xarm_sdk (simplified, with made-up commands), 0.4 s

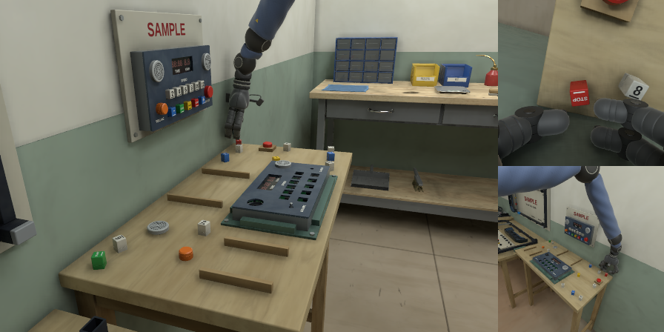R -43 -1112 38, 12 -13 -98, 89 45 5, 22, tips 0 -23 159, 15 22 160, -15 21 160. Base. Camera 1023 -329 404, -78 -53 -34, -55 83 -2
arm.set_servo_cartesian([-43.0, -1111.8, 37.9, 177.0, 9.6, 116.2])
arm.set_gripper_position(122)
arm.move_thumb(0.0, -23.0, 158.5)
arm.move_index(15.2, 21.5, 159.8)
arm.move_middle(-15.2, 21.1, 160.2)
base.move(0.0, 0.0, 0.0)

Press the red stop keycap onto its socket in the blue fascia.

arm.set_servo_cartesian([-48.2, -1106.5, 30.0, 177.0, 9.5, 116.7])
arm.set_gripper_position(124)
arm.move_thumb(0.0, -23.2, 158.7)
arm.move_index(15.2, 21.5, 160.2)
arm.move_middle(-15.2, 21.4, 160.4)
